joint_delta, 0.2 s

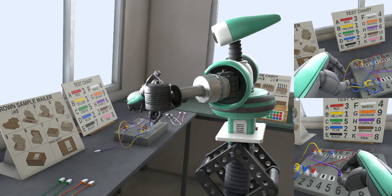R joints 40 80 -63 114 65 -12 58, 475 -222 80, 10 65 -75, 100 -8 5, 2, tips 14 35 124, 16 59 126, 7 45 65, -10 42 57, -21 41 52. L joints 87 52 -88 127 45 -59 99, 472 25 201, 5 -49 -87, -100 -7 -2, 9, tips 15 -30 124, 16 -64 125, 6 -44 74, -10 -40 66, -21 -39 60. Torso joints 261. Base. Camera -150 1647 635, 33 -92 -21, -94 -35 6

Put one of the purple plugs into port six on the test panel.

R502497502499501487507499t500507498i501492498m500500500r499500501l500500501 L500500500500500500500501t500500500i500500500m500500499r500500499l500500500
